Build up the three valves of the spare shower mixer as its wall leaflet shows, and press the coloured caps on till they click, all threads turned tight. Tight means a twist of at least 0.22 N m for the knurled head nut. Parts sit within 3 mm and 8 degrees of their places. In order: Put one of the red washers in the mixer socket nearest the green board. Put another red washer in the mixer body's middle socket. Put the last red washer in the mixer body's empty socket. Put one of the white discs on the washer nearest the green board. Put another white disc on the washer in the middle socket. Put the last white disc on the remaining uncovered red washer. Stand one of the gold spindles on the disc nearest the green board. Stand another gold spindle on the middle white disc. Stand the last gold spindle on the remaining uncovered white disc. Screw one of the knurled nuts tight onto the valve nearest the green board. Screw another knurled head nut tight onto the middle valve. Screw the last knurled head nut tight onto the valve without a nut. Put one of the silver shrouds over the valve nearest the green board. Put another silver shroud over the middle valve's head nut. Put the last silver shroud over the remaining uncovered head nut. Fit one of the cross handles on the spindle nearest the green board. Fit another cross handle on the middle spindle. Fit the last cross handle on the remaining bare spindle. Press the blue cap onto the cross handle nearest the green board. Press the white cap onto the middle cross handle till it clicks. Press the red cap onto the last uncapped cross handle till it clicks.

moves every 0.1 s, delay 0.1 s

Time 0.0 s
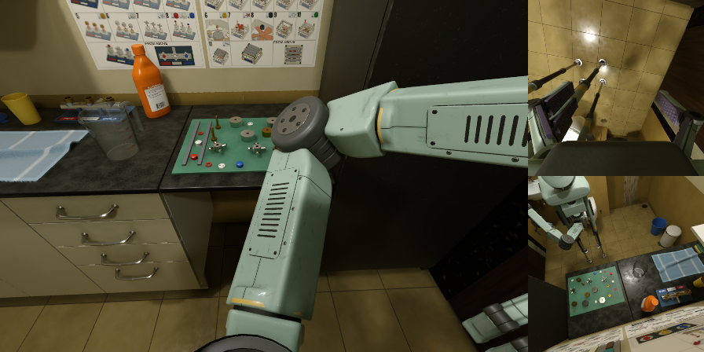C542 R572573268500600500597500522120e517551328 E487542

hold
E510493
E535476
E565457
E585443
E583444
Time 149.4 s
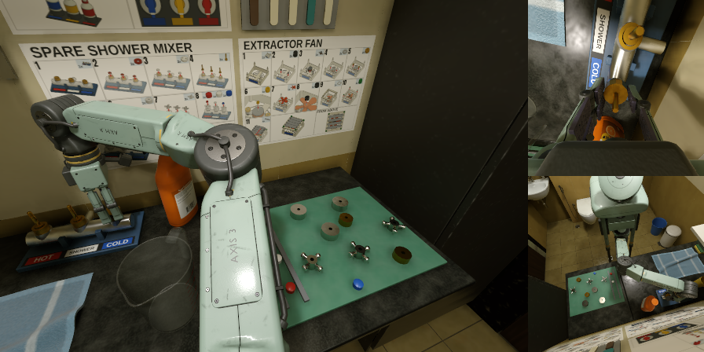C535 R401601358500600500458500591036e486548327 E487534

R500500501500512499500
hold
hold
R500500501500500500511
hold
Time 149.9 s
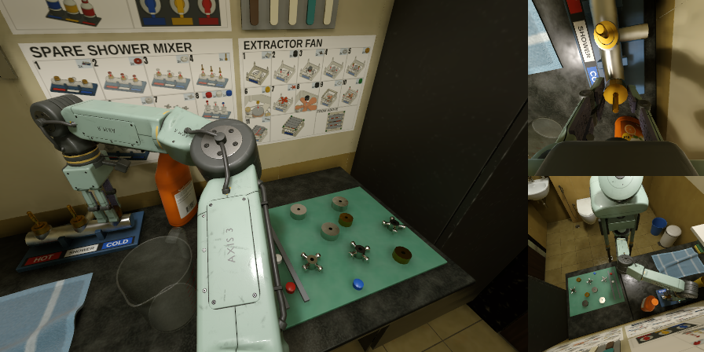C535 R401601358500600500486500599036e486546326 E487534

hold
hold
R500500499500497500500
R500500499500484500500
R500500500500470500500
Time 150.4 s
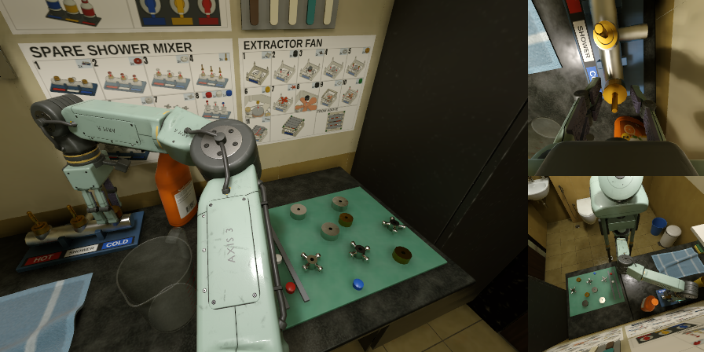C535 R401601358500600500482500598048e486547327 E487534

R500501500500458500500
R500500500500450500500
R500500500500447500500
R500500500500446500500
R500500501500446500500
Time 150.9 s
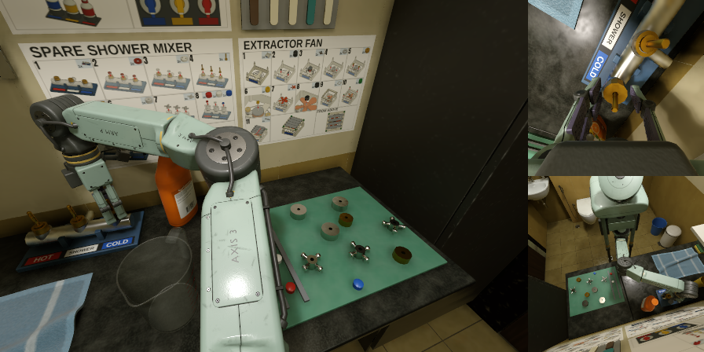C535 R401601358500600500414500552048e486551329 E487534

R500500500500447500500
R500500500500446500500
R500500500500447500500
R500501500500447500500
R500500500500446500500
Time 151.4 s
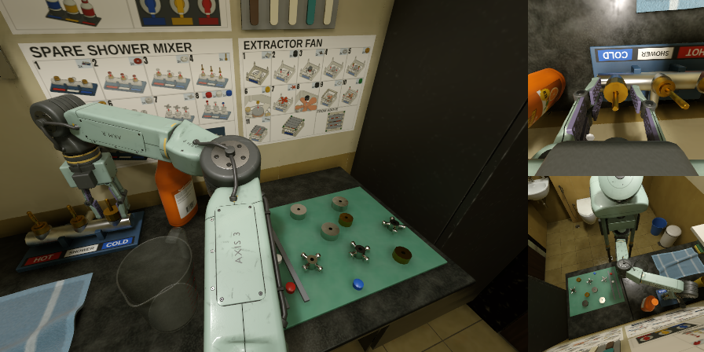C535 R401601358500600500410500456048e486555330 E487534

R500500500500446500500
R500500500500448500500
R500500500500447500500
R500500500499447500500
R500500500500446500500
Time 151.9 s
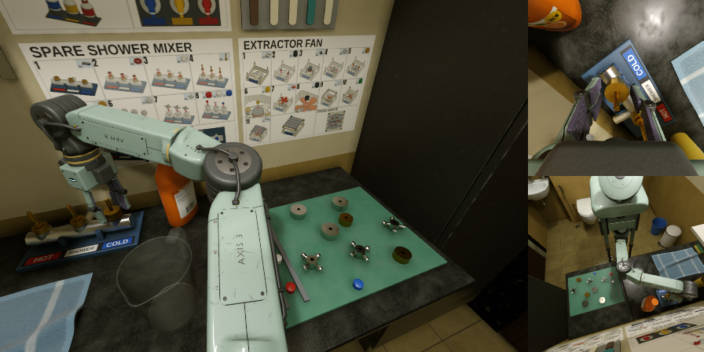C535 R401601358500600500477500403048e486558331 E487534

R500500500500450500500
R500500499500459500500
R500501500500473500500
R500501500500486500500
hold
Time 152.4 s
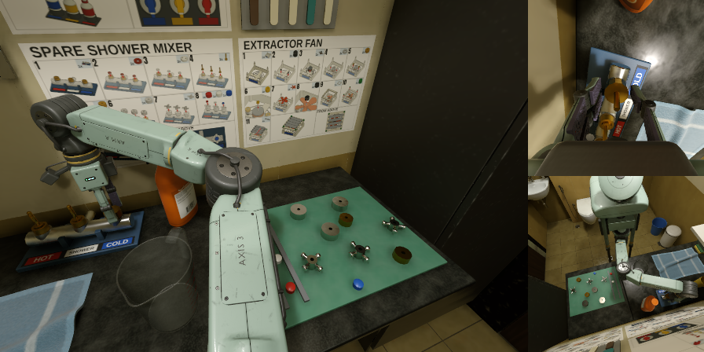C535 R401602358500600500556500417048e486561332 E487534

hold
R500500500500500500478
hold
hold
hold
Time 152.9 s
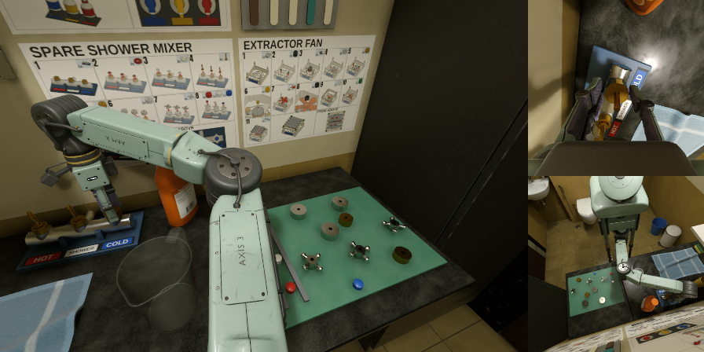C535 R402602358500600500558500419038e486561332 E487534

hold
hold
hold
hold
R499500501500502500500
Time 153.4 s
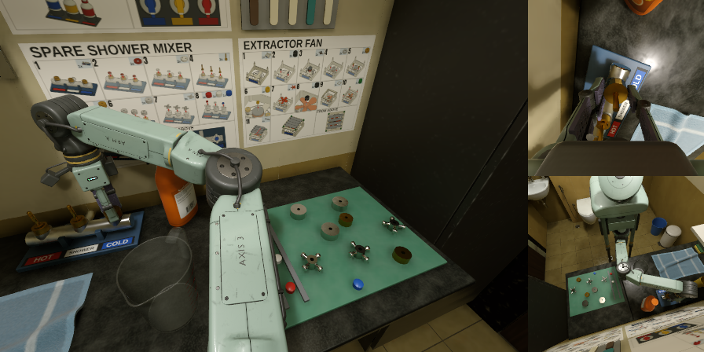C535 R402602358500600500558500419037e486561332 E487534

R499501501500508500500e498504501
R499502501500518500500
R499503501500534500500
R499503501500547500500
R499503501500553500500
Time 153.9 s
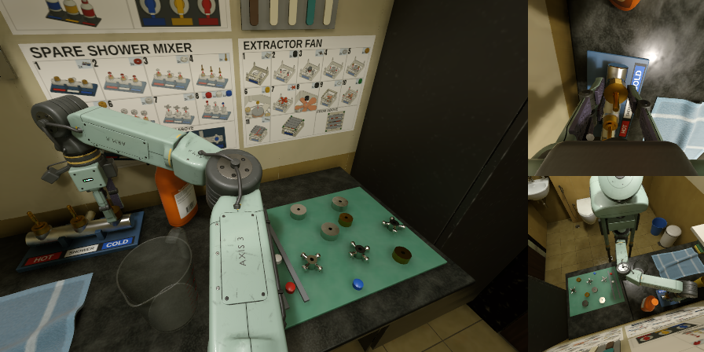C535 R401602358500600500526500403036e486561332 E487534

R499503501500555500500
R499502501500554500500
R499502501500555499500
R500502501500556499500
R500502501500557500500
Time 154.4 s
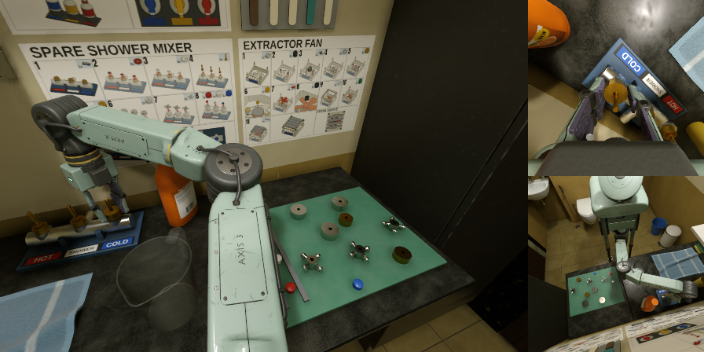C535 R401602358500600500433500426036e486557331 E487534

R499502501501556500500
R499502501501555500500
R499502501500555500500
R500502501500556499500
R500502501500555499500
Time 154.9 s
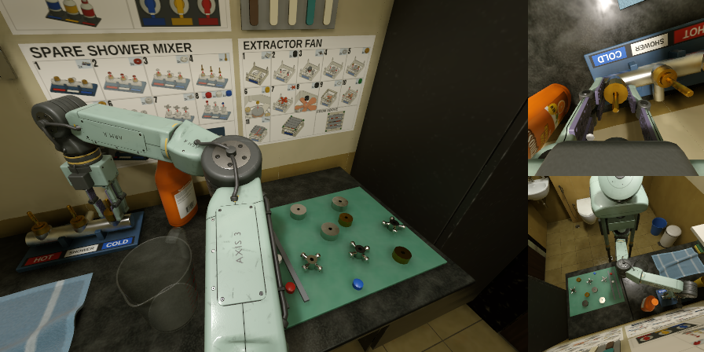C535 R401602358500600500400500509036e487554330 E487534

R499502501500554499500
R499502501500544499500
R499502500500535500500
R499501501500529501500
R499501500500530501500
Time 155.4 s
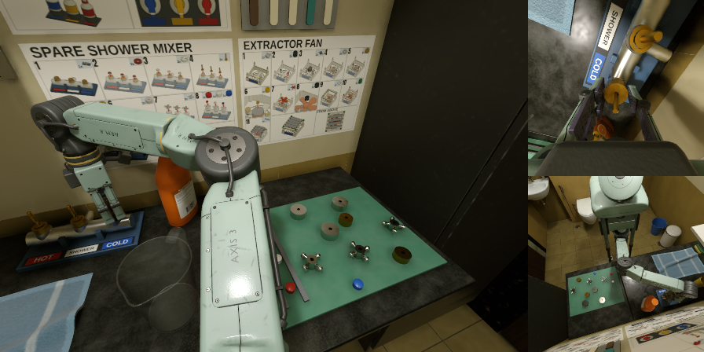C535 R401602358500600500443500582037e486549328 E487534

R500501501500529500500e500498499
R499501501500527500500
R499501501500517500500
R499501501500508500500
hold
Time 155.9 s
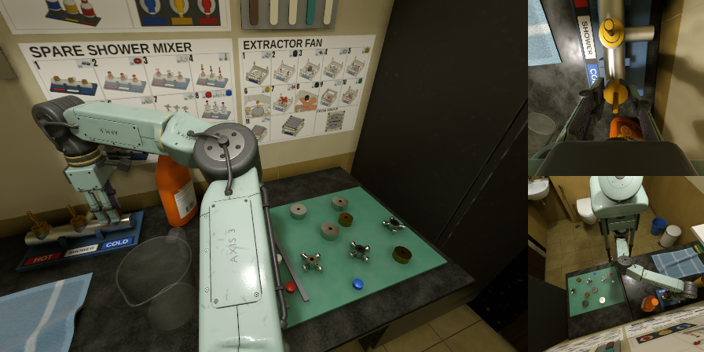C535 R402602358500600500479500598037e486548327 E487534

hold
R499501501500501500511
hold
hold
hold
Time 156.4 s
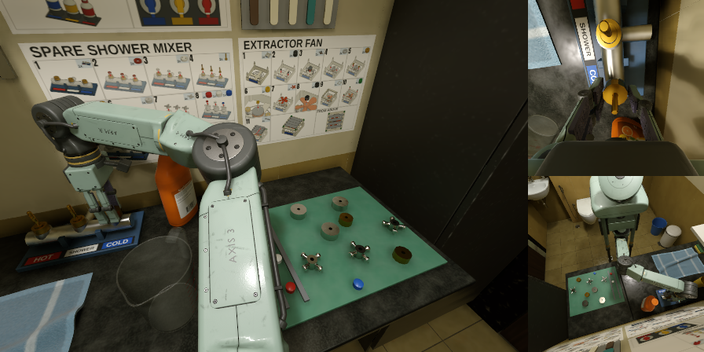C535 R401602358500600500481500598043e486548327 E487534

R500499499
hold
hold
hold
R500493500
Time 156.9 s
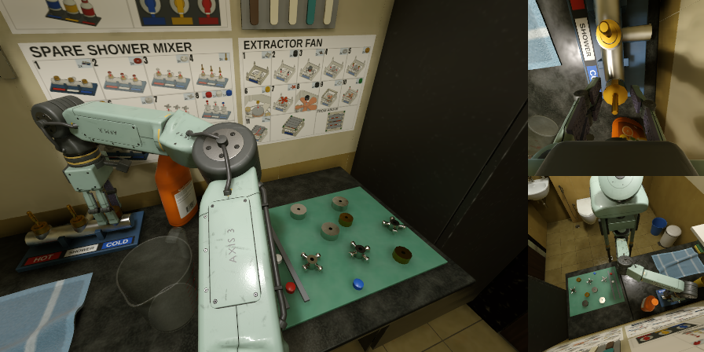C535 R401602358500600500481500598048e486548327 E487534

R501485500
R505472498
R511462495500499500500
R521457491500495500500e518487495
R532460487500491500503e529492498
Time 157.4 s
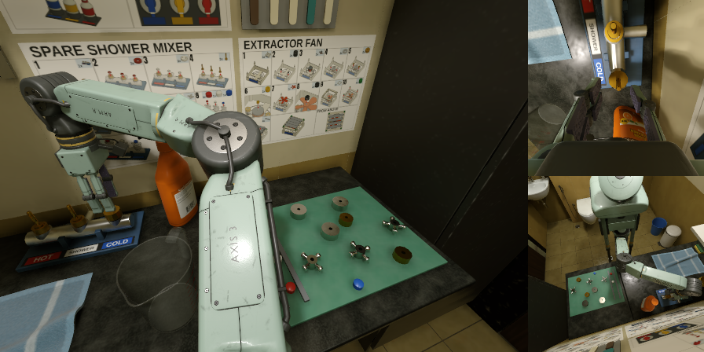C535 R406586356500600500478500598048e490542325 E487534

R541471485500486500500e540494497
R547480482500482500500
R549488481499481500500
R552493483499480499500
R554496485499480499500
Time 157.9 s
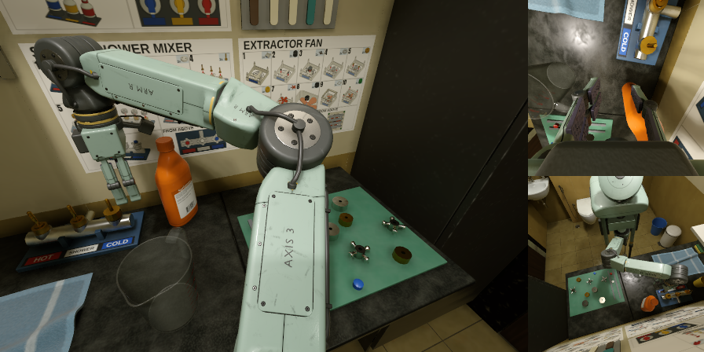C535 R431576347499600501449499586051e515539321 E487534

R555497487499480499500e549511490
R556498490499480499500
R556499493499480499500
R558499495499480499500
R557500496499480499500e542513479
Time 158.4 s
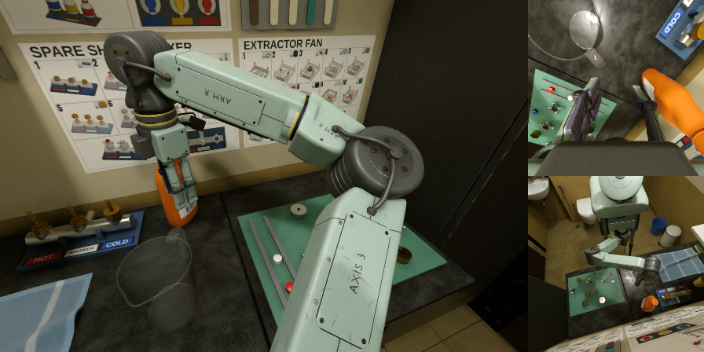C535 R461574342499600501421499562051e540546314 E487534

R557501498499480499500e542507472
R558502499499480500500e541502465
R558503499500480500500e538499460
R556504499500481499500e533501462
R557506499500480499500e530501461
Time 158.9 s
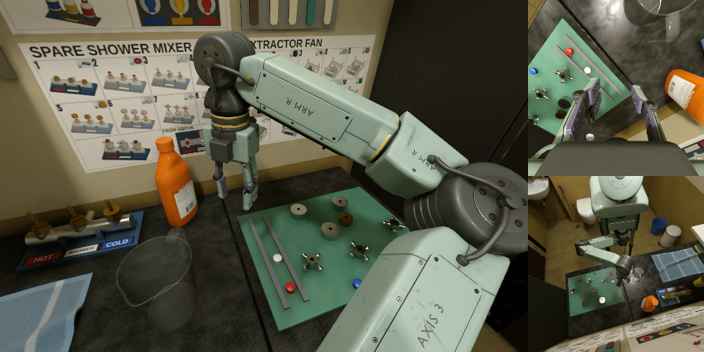C535 R491575342499600501404499530051e562548295 E487534

R556509499499480499500e527501460
R557511499499480499500e524504461
R555512498500481500500e521505461
R554514498500481500500e518502460
R553515498500480499500e515505465
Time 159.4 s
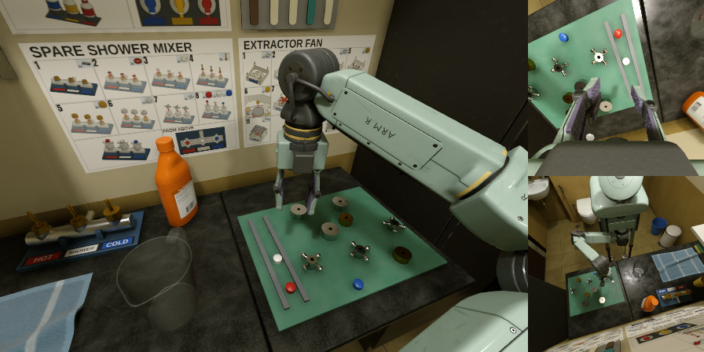C535 R518581341499600500400499497051e573550278 E487534

R552516498500480499500e512506468
R552518498500480499500e511508470
R552518497500480500500e509506471
R552519497500480500500e507506473
R550520497501481499500e507511478
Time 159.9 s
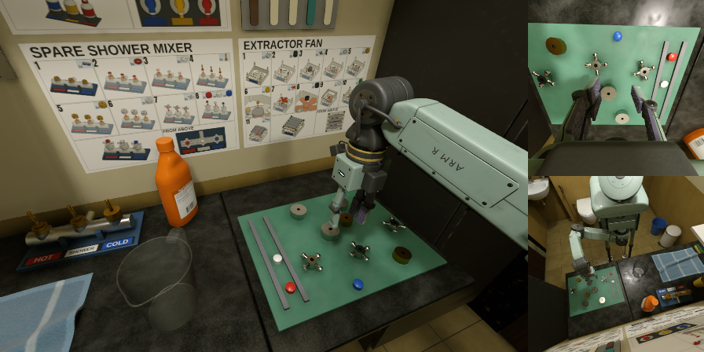C535 R546590340499600500408499461051e580554261 E487534

R550521496501480499500e505507479
R550521496500480499500e504507482
R549521496500481499500e505514488
R543522498500484500500e504512490
R537521498500487500500e501502491
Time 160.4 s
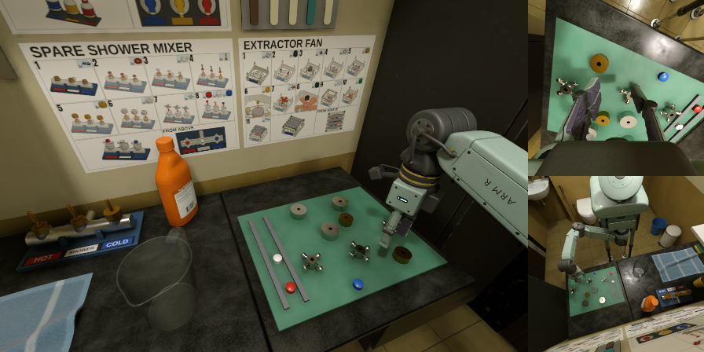C535 R573601338499600500427499431051e583559251 E487534

R524517498500492499500e500499493
R512513499
R504508500
hold
hold
